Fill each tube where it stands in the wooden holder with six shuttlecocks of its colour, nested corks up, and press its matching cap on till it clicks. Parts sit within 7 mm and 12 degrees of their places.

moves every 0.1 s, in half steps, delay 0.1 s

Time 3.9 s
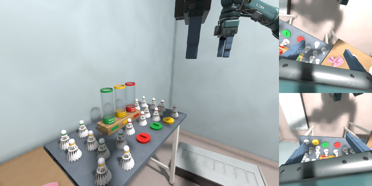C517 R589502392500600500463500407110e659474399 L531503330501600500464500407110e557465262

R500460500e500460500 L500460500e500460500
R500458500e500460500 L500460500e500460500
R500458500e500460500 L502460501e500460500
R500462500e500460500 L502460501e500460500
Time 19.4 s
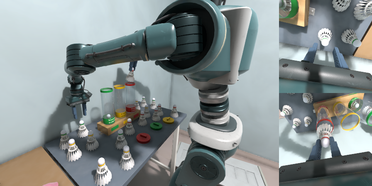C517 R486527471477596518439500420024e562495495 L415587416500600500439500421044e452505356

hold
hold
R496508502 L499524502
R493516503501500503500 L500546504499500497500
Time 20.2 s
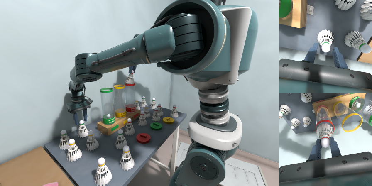C517 R486532472476595518439500420024e563498495 L415598417501600500439500421038e455512361

R509512494
R501518498499500497500 L499502502
R492528505493500489500
R485540510485500482500 L500500500500500500496
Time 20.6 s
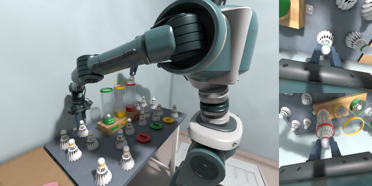C517 R487535471477596517439500421024e564499496 L415599417500600500439500420024e456513362

R480556514482500475500 L501490498
R479566515481500474500 L502478497
R484578511485500479500 L504462498
R490588505491500488500 L507448497
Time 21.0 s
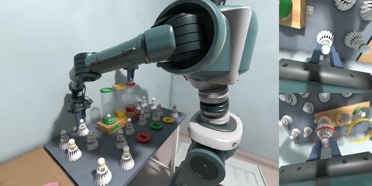C517 R483548474495600503439500421024e557503492 L415596416500600500439500421024e455511360

R496590502 L509434496
R500578500 L510426495
R500552500 L512424496e487446471
R498524499500500500510 L514424497
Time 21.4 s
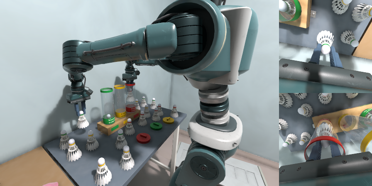C517 R482566474499600501439500421024e556511489 L417581415500600500439500421024e451503354

R500504500500500500507 L515426498
R500486500 L516426500
R501454503 L515424502502500501500
R502424501 L517424503
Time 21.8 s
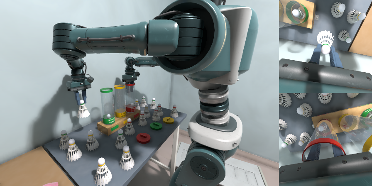C517 R482565474499600501439500420031e556511489 L420565415500600500439500421024e449492349

R500406500 L519426504503500502500
R504406500500500500513 L522428506504500505500
R524436503500494500500 L523430509506500506500
R548470506498488499500 L526430511505500508500
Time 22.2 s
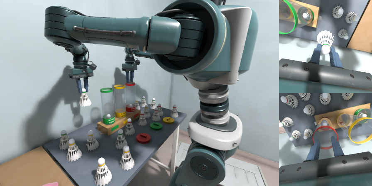C517 R483546474498600501440500420037e555503491 L424549416497600503439500421024e449484344

R569498509499484497500 L530430516506500509500
R579514508499482497500 L535432519508500510500e506460490
R580536506498482499500e572526525 L540440519508500510500
R573556507498486499500 L546446521509500512500
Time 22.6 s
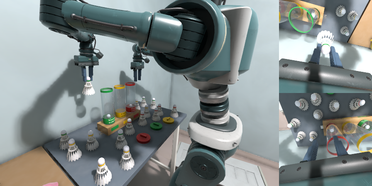C517 R498546476499600500450500413044e567503496 L431533420490599508439500421024e450476341

R560574506498488499500 L553456525511500513500
R545584504498492499500 L558464528511500513500
R531590502498496499500 L562480526508500510500
R522592502 L562494526506500509500
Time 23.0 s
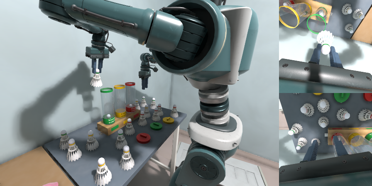C517 R510563477500600500457500410044e581510499 L443524425480597515439500421024e451470340

R513588501 L553504520
R509582501 L541508513
R503566499 L522516506
R500546500 L506522501
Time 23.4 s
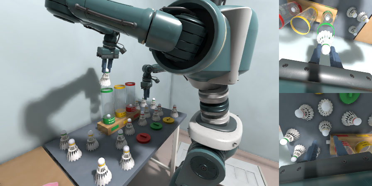C517 R513582477500600500457500410044e584517498 L454525428477596517439500420024e452468344

R500524500 L500516500
hold
hold
hold
hold
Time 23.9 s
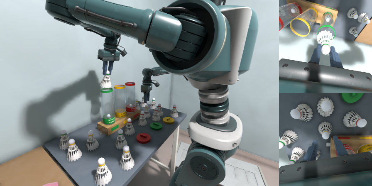C517 R513586477500600500457500410044e584520497 L454528428477596517439500421024e452469345

R497522501 L500518500e500500500
R497544501502500501500 L503532499
R498552499 L508526495
R500544500499500502477 L510514492
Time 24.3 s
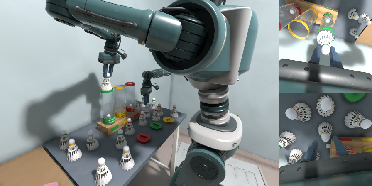C517 R513592477500600500457500410044e584522496 L455532428477596517439500420024e452470345

R500532500 L509510494
R500518500 L503516499499500497500
R500508500 L492530505493500489500
L485542510485500482500
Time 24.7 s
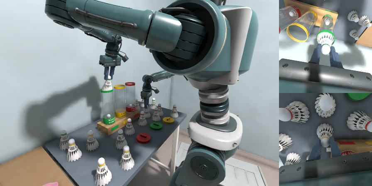C517 R513598477499600500457500410024e583525495 L456536427479596516439500421024e451471345

L480556514479500476500
R500500500 L480568514479500473500
R500490500 L485580510485500479500
R503476499 L491588506493500489500
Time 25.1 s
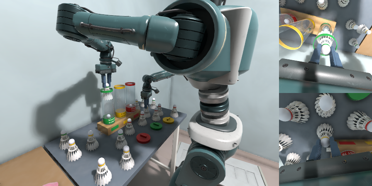C517 R513598477499600500457500410024e584525495 L452549430497600502439500420024e451479354

R505456496 L496588502498500496500
R507440492 L497580501
R507426492501500498500 L499554502
R507418492 L500526500500500500510
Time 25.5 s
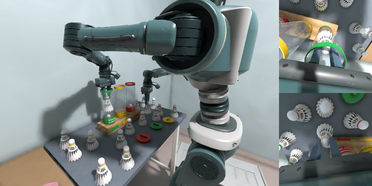C517 R514588476499600500457500410024e585521496 L451567431501600500439500421024e451490358

R505414491 L500502500500500500507
R504414489e501482505 L500486500e500484500
R501414487e495468509 L500454500
R498416487 L500424500
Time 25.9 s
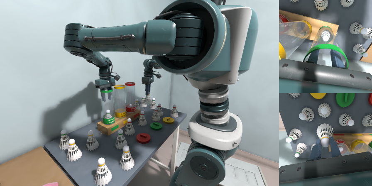C517 R515568474499600500457500410024e586515499 L451566431501600500439500421031e451490359

R496414488 L500404500
R490416485 L499406495500500500513
R486416485502500501500 L489436475
R480418483503502502500 L476472451
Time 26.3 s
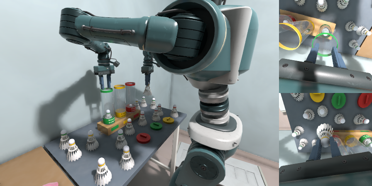C517 R513549471499600500457500410024e582507500 L451547430500600500439500421041e451481356

R472422481503504502500e463450499 L465496430
R464426478504506505500e456440495 L460512420
R454432475505506508500e455434489 L458530414e492510420
R444440473505508510500e448446482 L458544414
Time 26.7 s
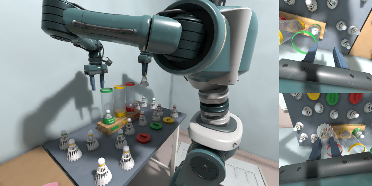C517 R506532466496600503454501411024e574497500 L443547414500600500439501421044e449480342

R430452472508510514500e442462476 L458556419
R425470469508512514500e438478472 L460568422
R418482469510512515500e436480466 L464572429
R418494469509512517500e437486462 L467576431
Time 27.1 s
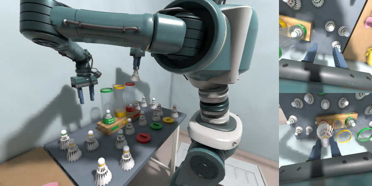C517 R491523460487599509447501415024e561487495 L434560397501600500439501421044e449485327

R421504469509512517500e445500464 L469578432
R426508472508510514500e449502465 L467578435
R438510474505506510500e457502467 L469576439
R455512478e469502474 L473568444499500502500
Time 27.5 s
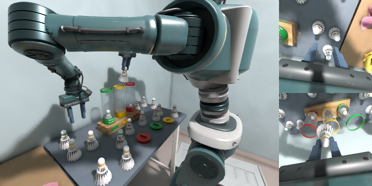C517 R474524453478596517440500420024e548486486 L427577382501600500439501421044e450491318

R475516487501502503500 L477550453
R493520496 L481534465
L491518480
R502504501
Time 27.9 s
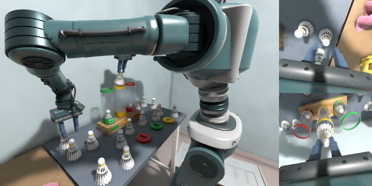C517 R470527451477596518439500421024e543487482 L422587373500600500439500420044e451495314

hold
hold
hold
R498514499 L498520503
R497526498 L497542505
